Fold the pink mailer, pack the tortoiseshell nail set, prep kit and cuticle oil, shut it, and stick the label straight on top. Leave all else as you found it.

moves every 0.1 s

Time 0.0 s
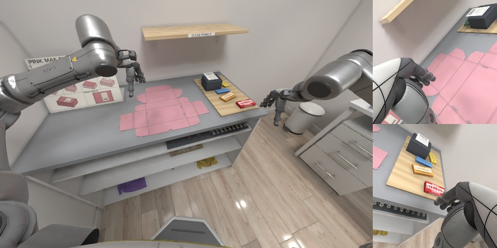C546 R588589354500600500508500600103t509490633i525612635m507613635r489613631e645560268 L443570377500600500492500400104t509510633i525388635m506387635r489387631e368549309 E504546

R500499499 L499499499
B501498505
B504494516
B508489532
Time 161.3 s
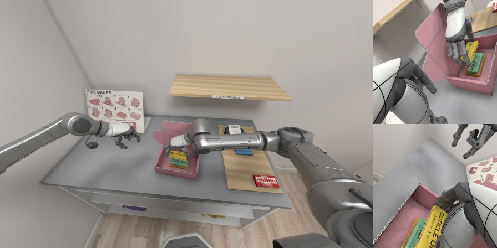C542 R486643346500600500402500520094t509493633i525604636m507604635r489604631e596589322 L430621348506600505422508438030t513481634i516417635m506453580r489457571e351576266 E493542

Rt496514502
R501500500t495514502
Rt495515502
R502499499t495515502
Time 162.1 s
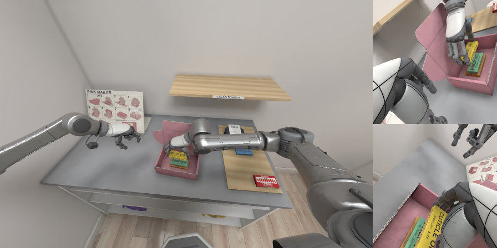C542 R486643346500600500402500520095t509493633i525604636m507604636r489604631e597589322 L430621348506600505422508438030t513481634i516417635m506453580r489457571e351576266 E493542

R503521497t495515501
R503526498t495515501
R502525499t495514501r501497500
R501520499t495514502
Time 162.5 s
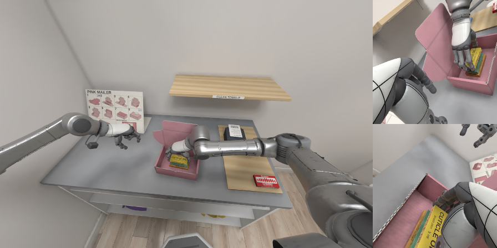C542 R487654345500600500402500520094t509493633i525604636m507604636r489603631e596594319 L430621348506600505422508438030t513481634i516417635m506453580r489457571e351576266 E493542

R501513499t495514502
R501506499t495515502i499494501
R501502499t495515502m500495500r500497501
Rt495515502
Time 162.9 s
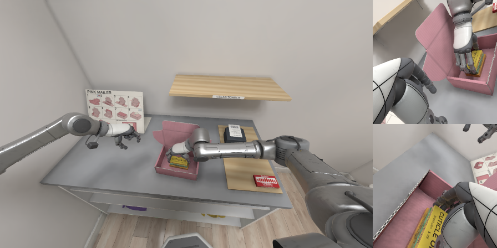C542 R487657345500600500402500520095t509493633i525604636m507604636r489603631e596597318 L430621348506600505422508438030t513481634i516417635m506453580r489457571e351576266 E493542

Rt495515502
Rt496511501i500495501m500496500r500498500
Rt499504500i500498500m500499500r500499500
Rt500499500i500501500m500501500r500501500
hold
Ri500501500m500501500r500501500
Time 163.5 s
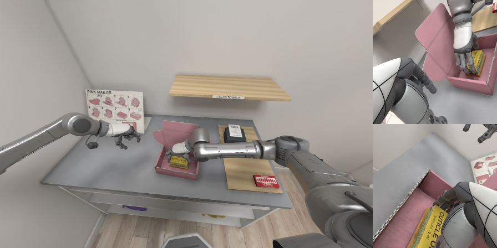C542 R487657345500600500402500520098t509491633i525605636m507605636r489604631e596597318 L430621348506600505422508438030t513481634i516417635m506453580r489457571e351576266 E493542

Rt500500501i500501500m500501500r500501500
Rt500498500i500500501m500503500r500503500
Rt499495498i500507499m500509499r500508500
Rt499493496i500509497m500510498r500511498
Rt500497498
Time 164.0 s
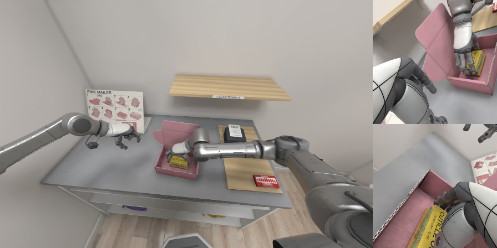C542 R487657345500600500402500520103t508485631i525613635m507613635r489612631e596597318 L430621348506600505422508438030t513481634i516417635m506453580r489457571e351576266 E493542

Rt500501500r499505498
Ri500506497
hold
hold
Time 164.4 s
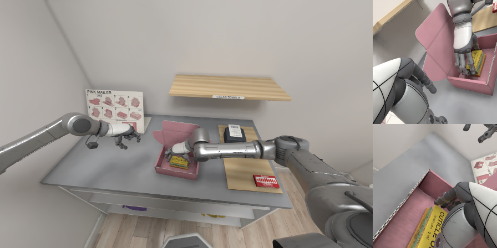C542 R487657345500600500402500520103t508487632i525613635m507616634r489617629e596597318 L430621348506600505422508438030t513481634i516417635m506453580r489457571e351576266 E493542

hold
hold
hold
hold
R501480499e501487507
